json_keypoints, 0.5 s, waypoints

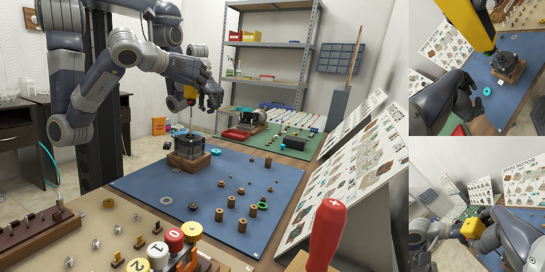R 346 25 284, -34 87 -35, 93 36 0, 36, tips 14 21 124, 20 71 125, 4 72 125, -12 72 122, -28 69 109. L 340 130 143, 0 0 -100, -90 43 0, 9, tips 17 -30 106, 18 -65 108, 6 -43 74, -10 -40 66, -21 -39 59. Base. Camera 764 -585 332, -49 82 -32, 85 53 6
{"right": {"points": [385.9, -80.2, 326.8, 319.5, 14.5, 284.3, 371.6, 34.6, 284.4], "thumb": [13.8, 20.6, 123.9], "index": [20.4, 71.1, 125.0], "middle": [4.4, 71.7, 125.1], "ring": [-12.2, 71.8, 121.8], "little": [-28.0, 68.9, 109.2]}, "left": {"points": [340.7, 130.3, 263.3, 327.2, 136.8, 143.3, 353.6, 124.1, 143.3], "thumb": [17.4, -29.7, 106.3], "index": [17.5, -64.5, 107.7], "middle": [5.9, -43.4, 74.2], "ring": [-9.9, -40.4, 65.6], "little": [-21.3, -39.5, 59.5]}, "base": [0.0, 0.0, 0.000]}

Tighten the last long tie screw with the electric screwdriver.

{"right": {"points": [372.9, -102.6, 344.1, 323.3, -0.2, 300.8, 362.6, 10.6, 300.6], "thumb": [16.3, 58.6, 109.9], "index": [20.2, 49.0, 117.6], "middle": [4.2, 59.8, 121.1], "ring": [-11.7, 65.8, 120.5], "little": [-27.0, 68.2, 109.1]}, "left": {"points": [340.4, 130.5, 263.3, 327.1, 136.9, 143.3, 353.3, 124.3, 143.2], "thumb": [17.3, -29.7, 106.1], "index": [17.2, -64.4, 107.6], "middle": [6.2, -43.6, 74.0], "ring": [-10.0, -40.4, 65.4], "little": [-21.0, -39.5, 59.6]}, "base": [0.1, 0.1, 0.000]}
